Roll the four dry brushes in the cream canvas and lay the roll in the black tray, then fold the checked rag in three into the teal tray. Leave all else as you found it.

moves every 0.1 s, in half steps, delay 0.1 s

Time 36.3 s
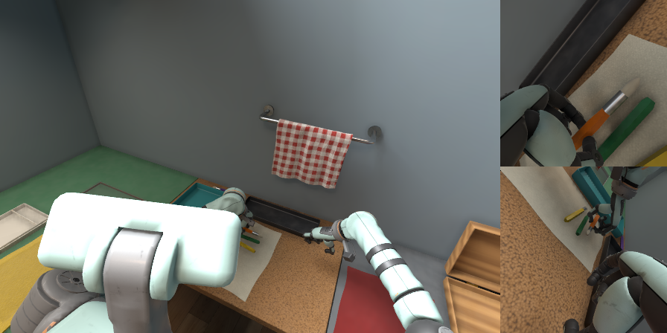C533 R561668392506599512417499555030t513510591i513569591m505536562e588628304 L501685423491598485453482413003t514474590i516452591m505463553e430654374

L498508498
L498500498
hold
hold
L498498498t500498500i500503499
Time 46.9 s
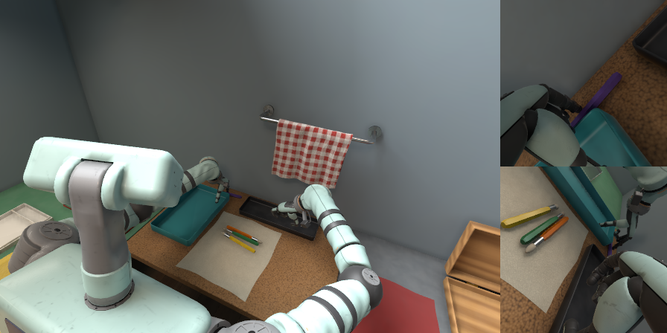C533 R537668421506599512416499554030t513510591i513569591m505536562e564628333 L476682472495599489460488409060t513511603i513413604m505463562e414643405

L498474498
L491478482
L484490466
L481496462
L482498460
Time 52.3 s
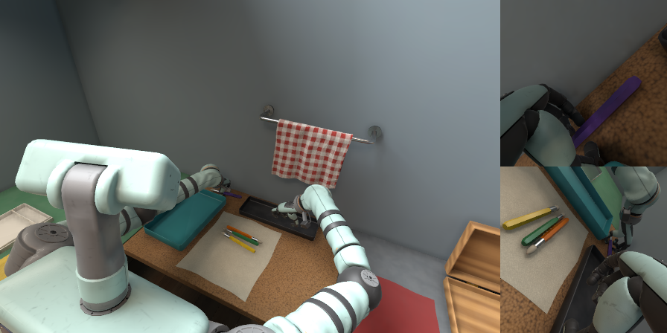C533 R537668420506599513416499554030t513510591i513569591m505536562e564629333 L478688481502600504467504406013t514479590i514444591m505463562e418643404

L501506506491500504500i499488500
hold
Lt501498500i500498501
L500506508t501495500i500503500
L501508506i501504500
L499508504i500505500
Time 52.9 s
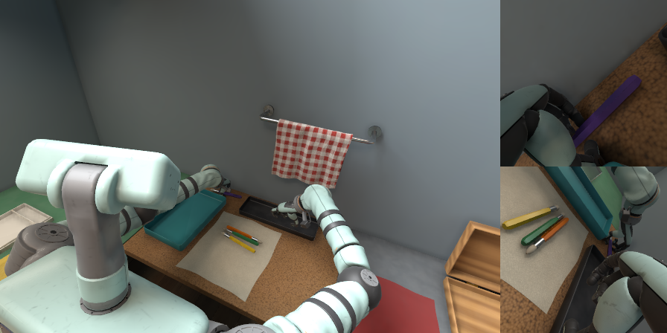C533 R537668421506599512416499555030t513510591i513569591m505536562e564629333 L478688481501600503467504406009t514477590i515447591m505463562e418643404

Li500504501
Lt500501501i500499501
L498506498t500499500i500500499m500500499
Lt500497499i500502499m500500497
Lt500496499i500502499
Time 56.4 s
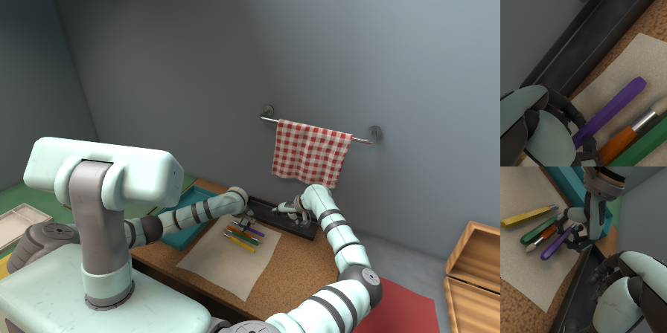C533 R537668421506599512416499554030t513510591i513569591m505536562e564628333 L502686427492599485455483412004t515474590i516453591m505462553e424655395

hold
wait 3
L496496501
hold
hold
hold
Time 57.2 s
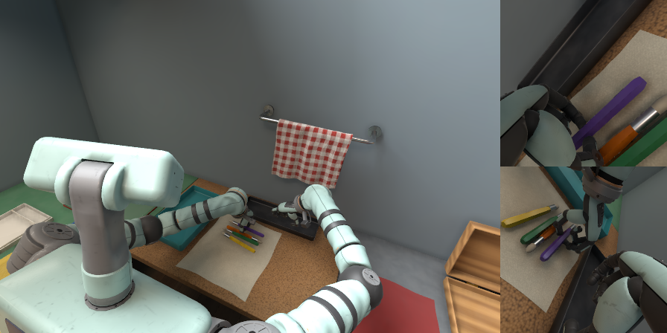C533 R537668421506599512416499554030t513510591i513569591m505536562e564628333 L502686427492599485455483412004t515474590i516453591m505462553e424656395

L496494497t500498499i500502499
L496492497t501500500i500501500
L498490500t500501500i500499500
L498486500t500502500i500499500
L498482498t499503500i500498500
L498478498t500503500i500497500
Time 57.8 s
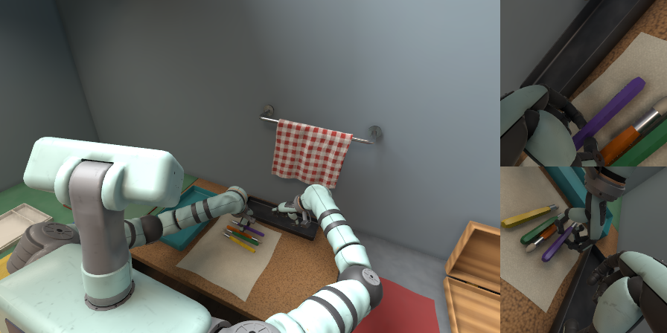C533 R537668421506599512416499554030t513510591i513569591m505536562e564628333 L502685427492599485455483412006t515475590i516451592m505462553e424655395

L498476500500502500500t499508500i499490500m500501503
R496498499 L496476501500506500500t499511501i498485500m500500505
R487504502 L491474506502518498500t498512501i498484500m500500505
R478512506 L485474511505532497500t499507500m500500505
R463520513 L480482518507548495500m500501504
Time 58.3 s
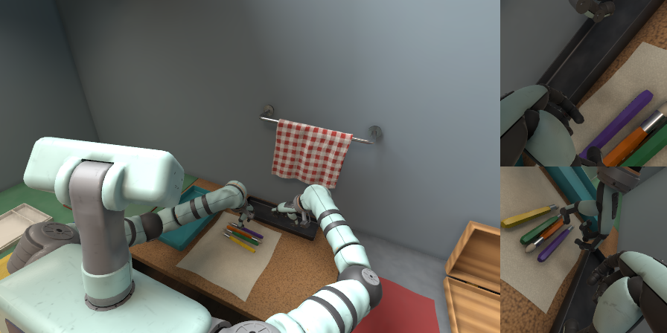C533 R537669421506599512416499555030t513510591i513569591m505536562e564629333 L501679428492599486449484416024t514487591i514437592m505463557e423653397

R454526517 L475490524507558493500m500501504
R460524514 L472492527509564494500
R472516509 L472494527509566494500
L474496525509564494500
R496498499 L474494525509564494500
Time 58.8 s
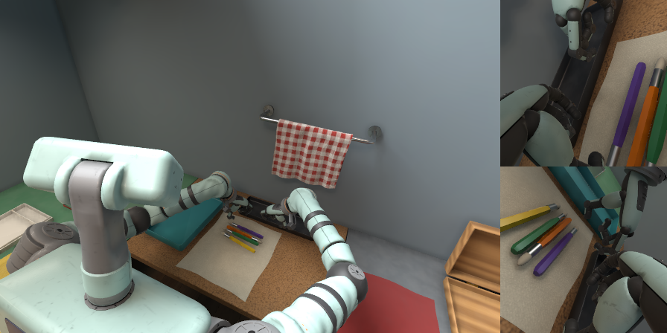C533 R527676425506599512416499554030t513510591i513569591m505536562e559633338 L495677435492600499411493454029t513490591i513432592m505464562e411652401

L474494525509566494500
L474494525509566494500
L474494525509562494500
L475496524509556494500
L482496517507544495500
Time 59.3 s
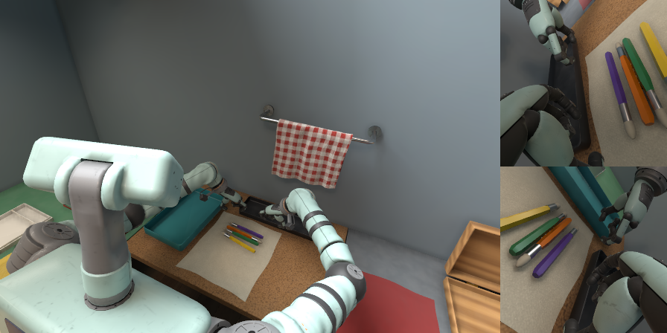C533 R527676426506599512416499554030t513510591i513569591m505536562e559633338 L489676443501600509401500513029t513490591i513432592m505464562e407649404

L488496510504528499500
L493496503502514500500
hold
hold
hold
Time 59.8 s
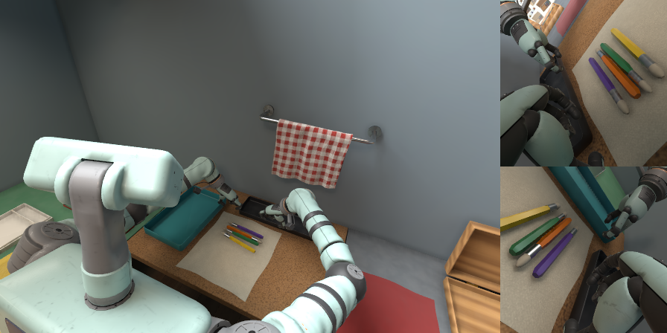C533 R527676426506599512416499554030t513510591i513569591m505536562e559633338 L486676446506599512407502537029t513490591i513432592m505464562e409646405

hold
hold
R496498497
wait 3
Lt500501501i499499501m500500501
Lt501504506i500494507m499499510
Lt503510511i502487512m499492526
Lt499516511i503484511m498468539
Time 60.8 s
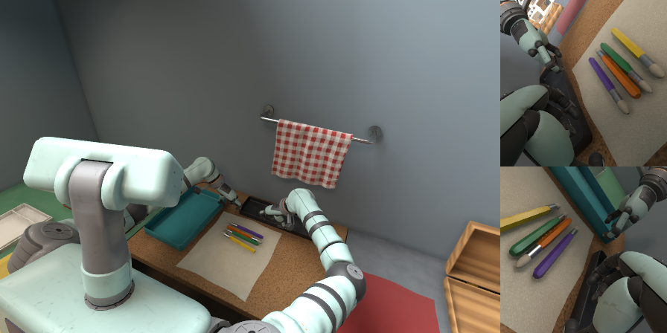C533 R527676425506599512416499554030t513510591i513569591m505536562e559633338 L486676446506599512407501536031t513491592i513430594m505464565e409646405

Lt499517507i504488506m499450533
Lt499511503i503495502m499461519
Lt499506500i502497500m500476503
Lm500488499
hold
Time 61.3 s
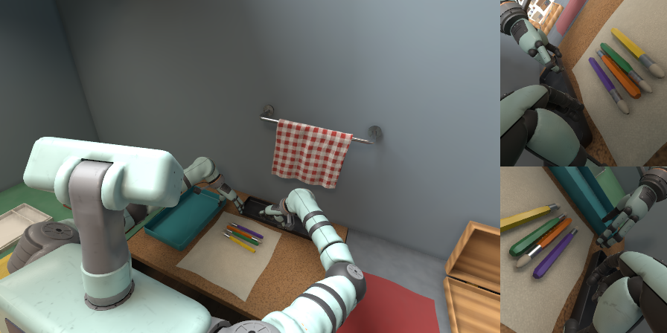C533 R527676425506599512416499554030t513510591i513569591m505536562e559633338 L486676446506599512407501536081t513510603i517412605m503418606e409646405

Ri500501502m500500501
Rt501497506i500505508m499501510
Rt502490511i502513512m498512529
Rt501483512i503516511m498531540
Rt499483507i504512506m499549533
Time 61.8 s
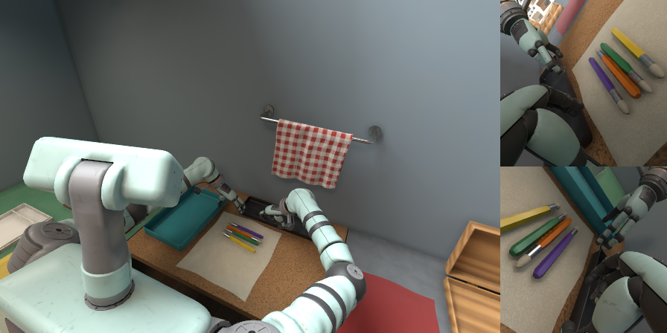C533 R527676425506599512416499554036t514507597i513575599m505537573e559633338 L486676446506599512407501536081t513511603i517411604m503410605e409646405

Rt500488502i504505502m500538516
Rt499495499i502502499m500523502
Rm500512499
Ri500502499
hold
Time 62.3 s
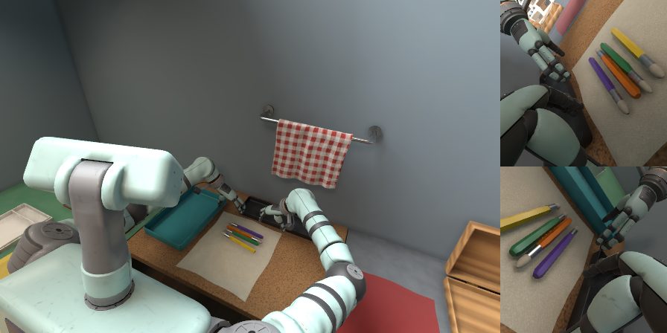C533 R527676425506599512416499554080t513490603i518588604m503585605e559633338 L486676446506599512407501536081t513511603i517411604m503410605e409646405

R500496498t500509501i500492501m500495499 L501498496t500496501i500504501m500504500
R505498497t500514502i500485502m500489500 L501500494502498500500t500491501i500509501m500510500
R507502495t500516501i500484501m500488500 L501502494t500488501i500512501m500512500
R505506497t500513500i500487500m500487500 L501506496t500486500i500512500m500512500
R500508498t500505500i500496500m500489500 L498508498t500488500i500511500m500512500
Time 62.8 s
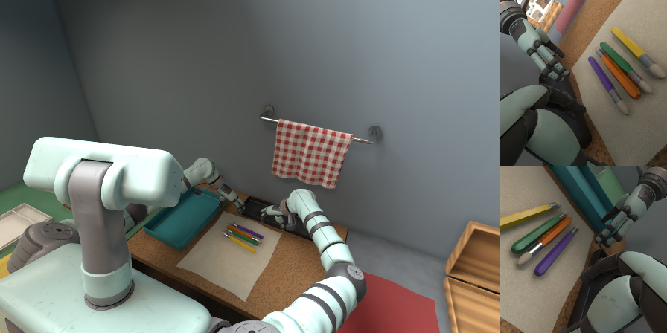C533 R528677425506599512416499554064t513501605i517576606m503580605e559633338 L487677446506599513407501536071t513503604i517420606m503419605e409647405

R498510498t500505500i500496500m500495500 L498508498t500497500i500501500m500502500
R498510498t500502500i500499500m500501500 L498510498t500498500i500499500m500501500
R498508498t500507500i500496500m500501500 L498510498t500497500i500503500m500504500
R498508498t499500500i501500500 L498510498t500494500i500504500m500503500
R498510498t500504500i500496500m500496500 L498510498t500489500i500507500m500504500
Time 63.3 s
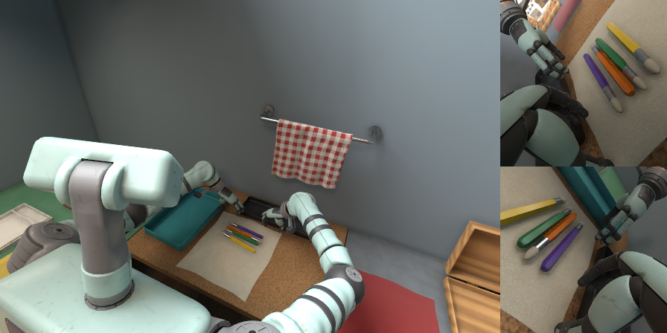C533 R528680425506599512416499554048t513510605i517569605m503572605e558635337 L487680446506599513407501536054t513493604i517427606m504427605e409648404

R498510498t500499500i500501500m500497500 L498510498t500498500i500501500
R498510498t500499500 L498508498t500501500
R498508498m500499500 L498506498i500499500
R498506498 L498506498
R498504498 L498504498
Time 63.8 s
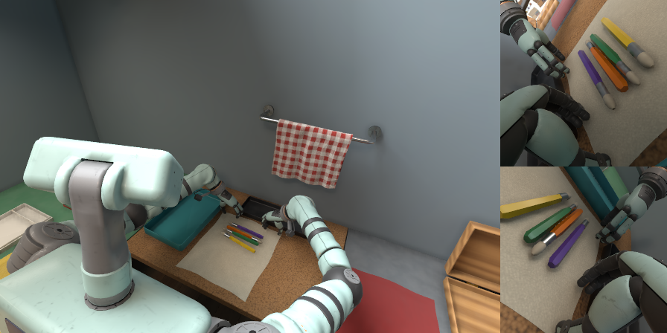C533 R528684425506599512416499554046t513511605i518569605m503569605e558637337 L487684446506599513407501536046t513489604i517431606m504431605e409650403

L498502498
R498498498 L498500498
hold
R500498498 Li501501500
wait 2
R496498499t500504500i500496500m500496500 L503500496t500496500i500504500m500504500
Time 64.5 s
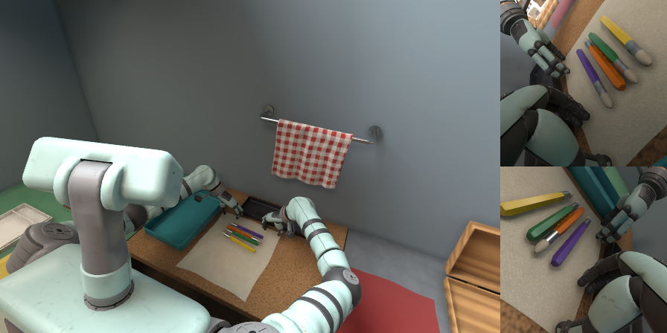C533 R528685425506599512416499554046t513510605i518569605m503569605e557637337 L487685446506599513407501536046t513490604i518431606m504431605e409650403

R494500501t500505500i500495500m500495500 L505500497t500495500i500505500m500505500
R493500503i500495500m500495500 L505500497i500505500m500505500
Rt500505500i500495500m500495500 L503500496t500495500i500505500m500505500
R496500501i500495500m500495500 L503500496t500496500i500506500m500505500
R496500501t501505500i500495500m500495500 L503500496t500496500i500506500m500505500
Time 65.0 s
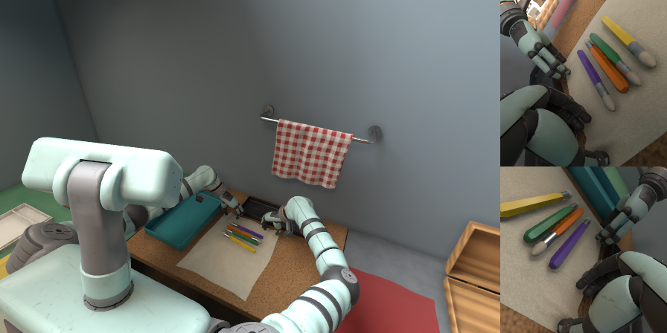C533 R527685426506599512416499554037t512514605i518564605m503563605e557637338 L488685445506599513407501536036t513485605i517436606m504437605e410650403

R496500501t501505500i500495500m500495500 L503500496t500496500i500506500m500505500
R496500501t501505500i500494500m500495500 L503502496t500496500i500507500m500505500
R496500501t500505500i500494500m500495500 L503502496t500496500i500507500m500505500
R496500501t500505500i500494500m500495500 L502502498t500495500i500507500m500505500
R496500501t500505500i500493500m500495500 L502502498t500495500i501508499m500505500
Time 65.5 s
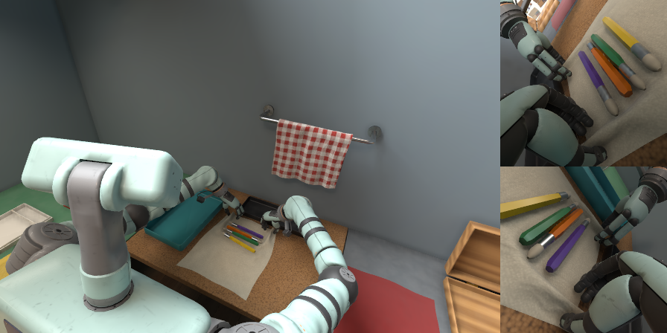C533 R526685427506599512416498554024t513520605i518559606m504555605e556637339 L489684444506599513407501536024t513480605i517442606m504445605e411650403

R496500501t500505500i500493500m500495500 L502502498502500500500t500495500i501509499m500505500
R496500501t500505500i500492500m500495500 L502502498t500495500m500505500
R496502501t500506500i500492499m500495500 L500502498t500495500i500508499m500505500
R496502501t500506500i500491499m500495500 L500502498t500495500i500508499m500505500
Rt500506500i500491499m500495500 L500502498t500495500m500505500
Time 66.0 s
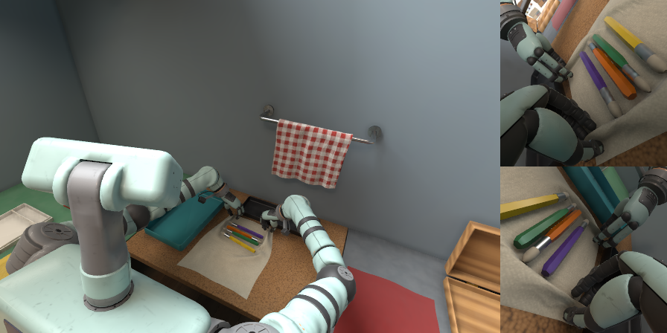C533 R524685428506599513416498554010t513527605i518551606m504548605e555637340 L491684444507599513407502536010t513473605i518449606m504452606e412650402

R498502500t500506500i500491499m500495500 L500502498t500495500i500508500m500506500
Rt500506499i500491498m500494499 Lt500495500i499508499m500506500
Rt500506500i500491498m500494500 L498502498t500494500i499508499m500506500
R500500498t500506500i500496499 Lt500494499i500509497m500505499
R501492496t500507499 L498494500t500492499
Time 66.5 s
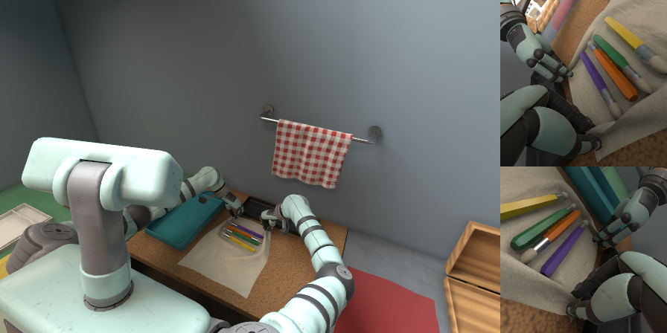C533 R524685428506599513416498554000t513533605i518545606m503541606e554637340 L491684444507599513407501536000t513468605i518456606m504458607e412650402

R501482496i499496498m500497498 L498484500t500494498i500503499m500503498
R500470498t500512497i499491497m500494497 L498468498t501490497i498505499m500504498
R498464498t501513496i499490497 L499462496t501491497
R496474497t501513496 L499474496i499505498
L498490498
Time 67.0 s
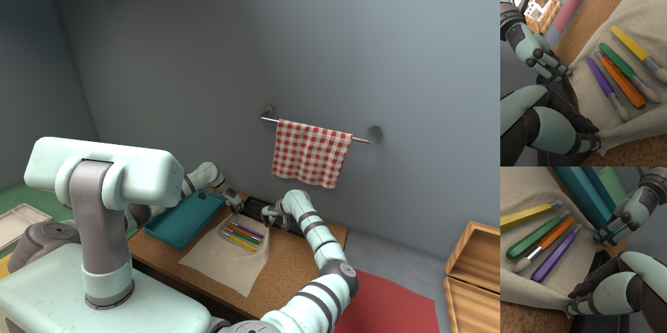C533 R524679428506599512416499555000t513534606i519543606m502540606e556635340 L491679444506599513407501536000t512468606i518458606m503459606e412648404

hold
R500498498
hold
hold
R494492489502500498500 L494492489
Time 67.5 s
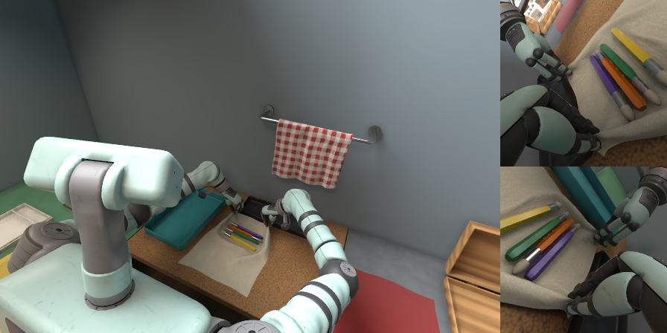C533 R524679428506599512416499554000t513534606i519543606m502540606e556634340 L491679444506599513407501536000t512468606i518458605m503460606e412647404

R490488478503500496500t501517495i498489496m502494497 L488488479502500498500t501489497i499505498m501504498
R485482462505500497500t501520493i498487495m502493496 L478482465507502497500
R477476451507498497500 L471476453509502498500t501488496i499506498e457526491
R471476439507498495500t501521493 L467478442509502498500t502486496i499507498m500505498
R468482434507498495500e533490460 L464482434507504495500t502485495i499508497m500506497
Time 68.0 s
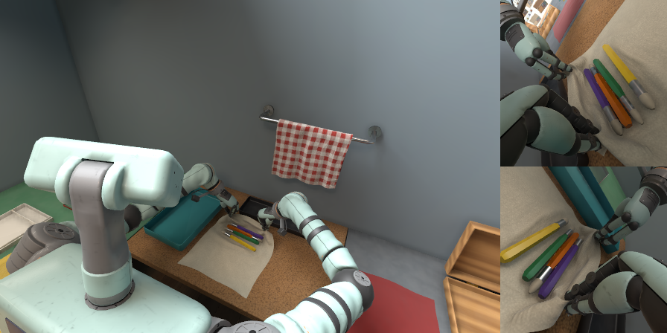C533 R520675419509598517416499554000t513534606i523540605m503540606e562634334 L486675436508598519407501536000t512468606i518458605m504460606e404652403

R465490432509496496500 L465490432509504496500t502484495
R465500432509496494500 L465500432509502496500t502482494i499510496
R468510436509496494500 L468512436509502496500t502481493i499511495m502507496
R471522443509496494500 L473524443511504494500e463540462
R477532454512496492500 L478532457513504495500e470544457
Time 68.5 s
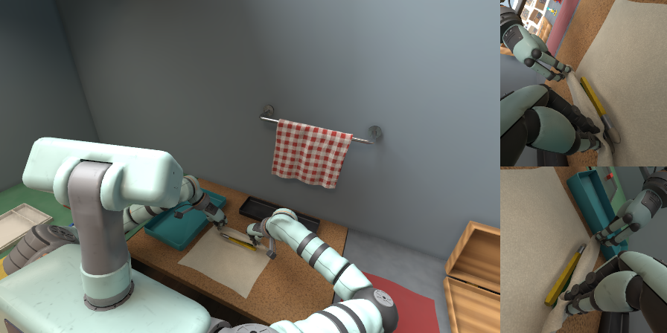C533 R511675401515595527414499551000t513534606i523540605m503540606e569633322 L477675418513595528408501539000t512467606i519458605m503460606e389660397

R482536468514496493500 L484536470513504495500t502481493
R490530480511498494500 L490530480513504495500
R494520489509498494500 L494518489511504496500t501485495i496508497m499506497
R497510493 L497508495t501489497i497506498m499505498
hold
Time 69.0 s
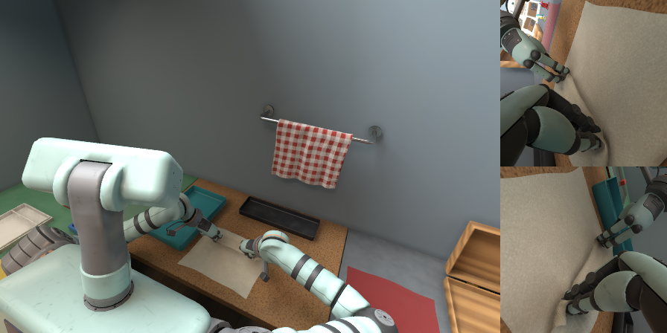C533 R508683395520591537413499549000t513534606i523540605m503540606e570641316 L474683412519590538409501542000t512467606i519458606m504459607e382669387

hold
hold
Lm500505497
hold
R498496498t501516495i495493497m500497498 L498494498t501492498i499503499m500501498
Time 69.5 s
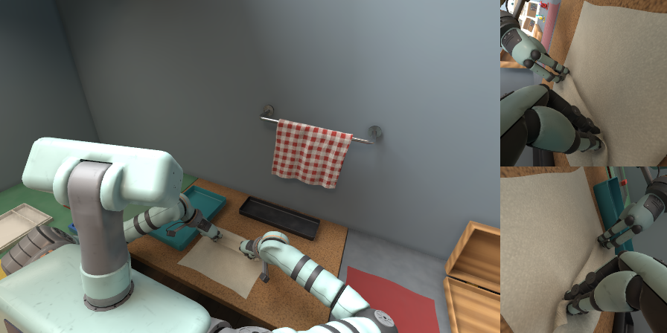C533 R508683395520591537413499549000t513534606i523540605m503540606e570641316 L474683412519591538409501542000t512467606i519458605m503460607e382669387

R498492498t500499499i496505500m499511500 L498492498t501505500i499490502m500488501
R498490498t499480500i497521502m500520500 L498492498t501519499i500478501m500474501
R498490498t501476499i499528501m501525499 L498492498t501522499i500475500m501475499
R498486498t501477498i498525498m501519499 L499486496t500520499i499480499
R497480495t501488498i498514498m500512499 L499480496t500511499i499489498m501492498
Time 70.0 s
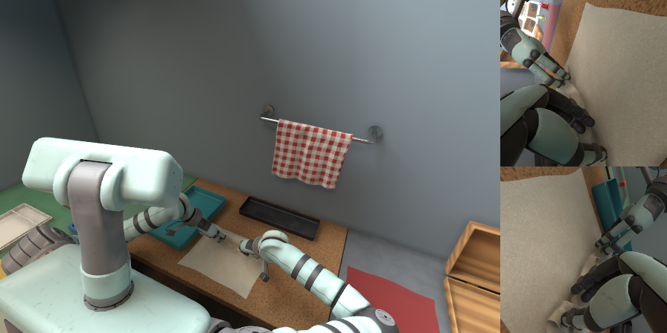C533 R508682395520591537413499549030t513518606i519560607m503561606e570641316 L474682412519590538409501542033t513483605i518438607m503437607e382669387

R497472495t500495499i498505499 L497472493
R497464493 L495464493i500499499
R495470487498500502500 L492468488498500502500
R492484480493498503500i500499500 L487484481493500503500e497494505
R489496465486498507500 L479496471487502505500e489496502
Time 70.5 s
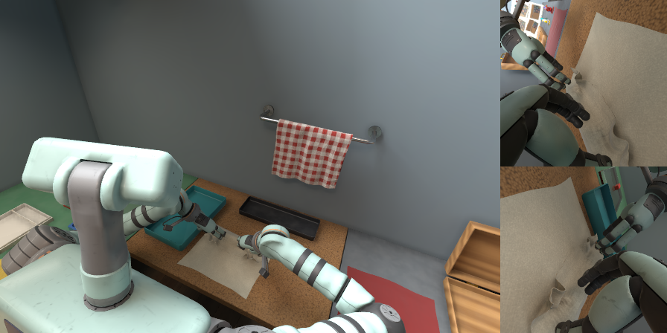C533 R507675393519591536413499549047t513510604i517569606m503569605e571636316 L473675410518591537409501542046t513490605i518432605m504432605e381665391

R484500450479498512500 L469500459478502510500e481488504
R480500439475496513500 L464500448473502513500e474482507
R479500434473496515500 L460500443471502514500e472480507
R477500434473498515500 L460500443471504514500e473482505
R478500436473498513500 L460500445471504513500e473484503
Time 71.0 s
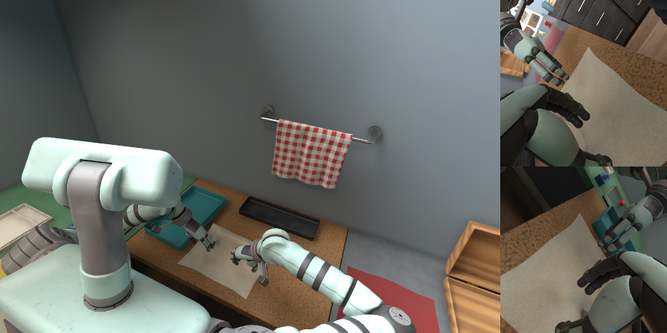C533 R502675377507598516412499547046t513510604i517568606m503569605e574633313 L464675397509598516410501544046t513490605i518432605m504432605e375661392

R484502450477496512500 L468500455477502512500e477488502
R489500465484498509500 L478500469484502509500
R492498478491498504500 L487498483489502504500
hold
L498498498
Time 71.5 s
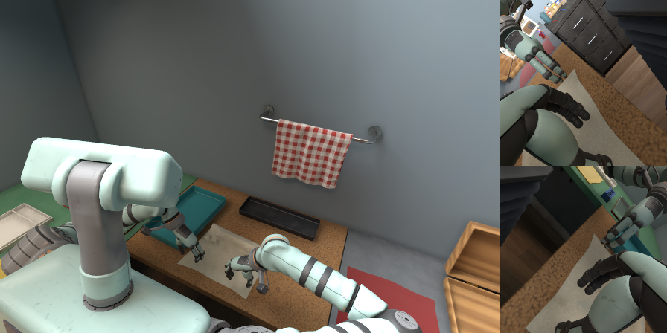C533 R498676367500600501411499545046t513510604i517568606m503569605e575631310 L457676387502600499411502545046t513490605i518432605m504432605e370658392

hold
hold
R500512498500502502500 L500512498
R500536498 L502536500
R500540500500502500500 L502542500502500502500
R498528500 L500528498
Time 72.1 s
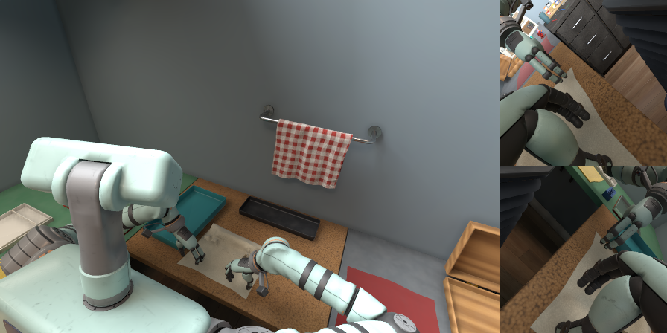C533 R498680367499600501411498546046t513510604i517568606m503569605e575634309 L457680388502600499411502545046t513490605i518432605m504432605e370661390

R498516498 L498514498
R498506498500500500500 L498506500
R500500498
hold
hold
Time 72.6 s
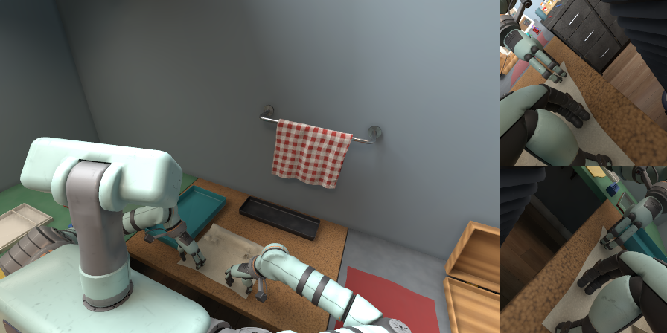C533 R498685367499600500411499546046t512510604i517568606m503569605e574637309 L457685388500600500411501545046t513490605i518432605m504431605e370663388

R498500500t500501500m500499500 L500500498t500499500i500501500
R496500501t500505500i500495500m500495500 L503500496t500495500i500505500m500505500
R493500503 L505500497
Ri500495500m500495500 L505502497i500505500m500505500
R496500501t500505500i500494500m500495500 L503502496t500495500i500505500m500505500
R494500501m500495500 L503502496i500505500m500505500
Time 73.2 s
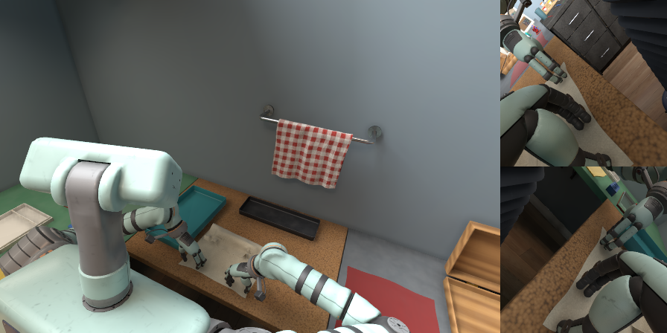C533 R497685367499600500411499546039t512512604i517565606m503564605e573637310 L458685387500600500411500545041t513489605i518436605m504436605e370663389

R494500501t500504500i500494500m500495500 L505502497i500505500m500505500
R496500501t500505500i500493500m500495500 L505502497t500495500i500505500m500505500
R496502501i500493500m500495500 L503502496t500495500i500505500m500505500
R496502501t500505500i500492499m500495500 L503502496t500494500i500505500m500505500
R496502501t500505500i500492499m500495500 L505502497t501494500i500506500m500505500
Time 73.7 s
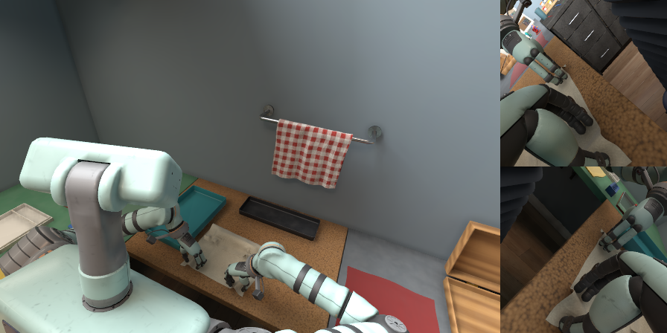C533 R496685368499600500411498546028t512517605i517558606m503557605e573638311 L459685387500600500411500545032t512487605i518441606m504443605e372663389

R496502501t500505500i500492499m500495500 L505502497t501494500i500506500m500505500e507512493
Rt501505500i500494500m500495500 L503502496t501494500i500507500m500505500
R496502501t501506500i500495500m500495500 L503502496t500493500i500506500m500505500
R494502501t501506500i500495500m500495500 L503502496t500493500i500507500m500505500
R494502501t500507500i500494500m500494500 L503502496t500492500i500507500m500505500
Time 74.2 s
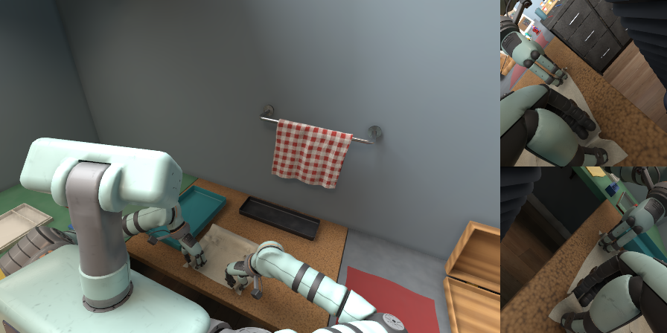C533 R495685368499600500411499546016t512521605i517549606m503549605e572638312 L461685386500600500411500545019t512481605i518449606m504450605e373664389

R494502501t500507500i500494500m500494500 L503502496t501493500i500507500m500505500
R496502501t500507500i500494499m500494500 L502502498t501492499i500508498m500505499
Rt500507499i500494498m500494499 L502502498t501492500i500508498m500505500
R498502500t500508499m500495499 Lt500492499m499505500
R498500500 Lt500495500m500505500
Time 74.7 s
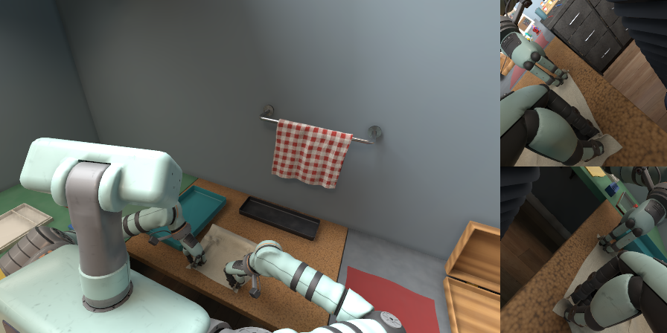C533 R494685369499600500411499546000t512528605i517541605m503541606e572638313 L461685386500600500411500545001t513473605i517461604m504457605e374664389

R498492500t501504499i500499500m501499500 L500494498t500494498i500503499m500501499
R498484498t501508498i500496499m501497499 L498484498t501489497i499506498m500502498
R498470498t501509497i499495498 L498470498i499507497m500502498
R498464498 L498464498
R498476498i499495498m500496498 L498476498
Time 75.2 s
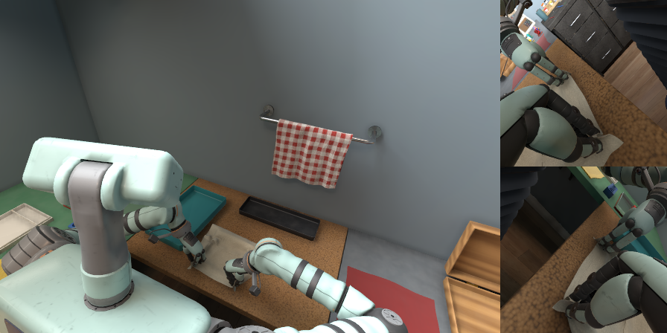C533 R494682369499600500411499546000t512530605i518541605m504539606e572636314 L462681386500600500411501545000t513471605i518460605m503459605e374662391

hold
R500496498
hold
hold
R498496500 L500496498
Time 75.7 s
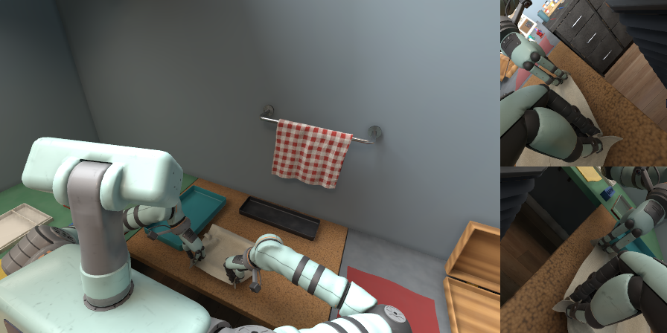C533 R494679369499600500411499546000t512531605i517541605m503539606e573634314 L462679386501600500411501545000t513471605i518460605m503459605e374661392

R503490505t501512496i499492497m501496498 L501488504t501486495i498509496m500504498
R510480512498500502500t502515495i499490496m501495497 L505478515498500500500t501484494i498511495
R517462526 L513464529t502483494m501505498
R523448537498502502500 L518450542498500502500
R527438546498502502500t502516494 L523438549498498502500e535456540
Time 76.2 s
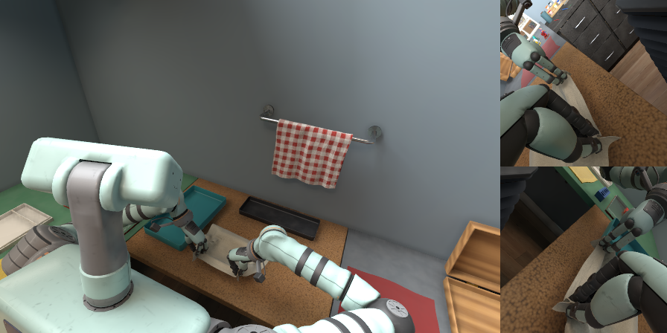C533 R497673374498600499411498546000t512531605i517541605m504539606e573631316 L464673390500600499411501545000t512471605i517460605m503459605e376657396

R530434555498502502500 L526432554498498502500m500505497e541454539
R532440562m500494497 L531438561e544454535
R536448566498500500500 L533448568498498502500e547458530
R539464571498500502500 L536464573
R540482575498502502500 L538480575498500500500
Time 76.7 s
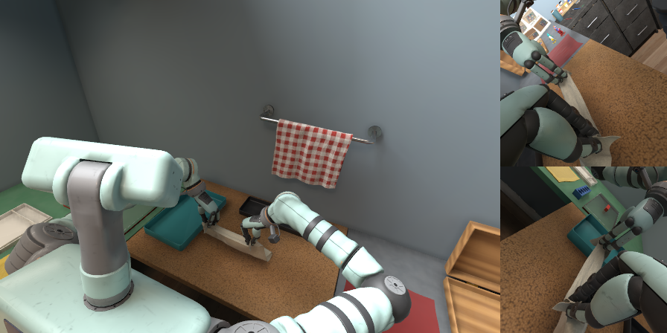C533 R506657391496600496412498547000t512531605i517541605m502538606e572621323 L472657408499600495410501544000t512471605i516460605m503459605e387644406

R538500573 L538500575498498500500
R537518569500502500500 L537518571500498502500
R532532562498502500500 L531532561
R528542553 L526542554500498500500
R522550541500502500500 L520552543500498500500
